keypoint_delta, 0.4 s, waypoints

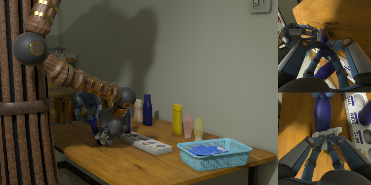R -152 448 1664, -35 70 62, 86 51 -9, 0, tips 0 -9 181, 13 4 181, 1 10 180, -11 -3 180. L -218 396 1768, 38 63 -68, -80 60 11, 24, tips 0 21 178, 18 -3 178, -5 -23 178, -25 3 179. Camera 495, 0 15 99, 100 1 0

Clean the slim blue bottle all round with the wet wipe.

R447424582527549449530542444t500531478i457496467m499461469r540503470 L500502499512488495489509502t500476485i464503474m504534477r538498474
